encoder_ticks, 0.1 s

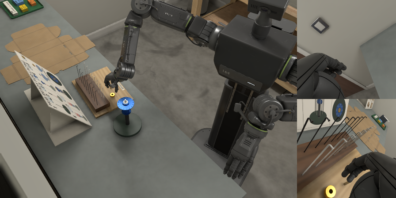R joints -35 111 -2 110 62 -72 138, 373 -531 85, 0 0 -100, -10 -100 0, 40, tips 12 13 105, 20 66 105, 5 65 105, -8 34 56, -18 33 50. L joints 129 43 -114 107 84 -68 64, 546 158 347, 0 0 -100, -100 0 0, 81, tips 13 10 103, 18 -89 104, 3 -90 105, -11 -90 102, -24 -88 86. Torso joints 784. Base. Camera 1061 202 1155, -52 -39 -76, -60 80 0
1645,3313,2023,3301,2754,1234,3615,40,12,13,105,20,66,105,5,65,105,-8,34,56,-18,33,50,3513,2542,756,3263,3009,1271,2779,81,13,10,103,18,-89,104,3,-90,105,-11,-90,102,-24,-88,86,784,0,0,2048

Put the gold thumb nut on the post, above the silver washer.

1583,3336,2034,3262,2789,1263,3664,40,13,13,104,20,66,105,5,65,105,-8,34,55,-18,33,50,3514,2542,756,3264,3010,1270,2779,81,13,10,103,18,-89,104,3,-90,105,-11,-90,102,-24,-88,86,784,0,0,2048
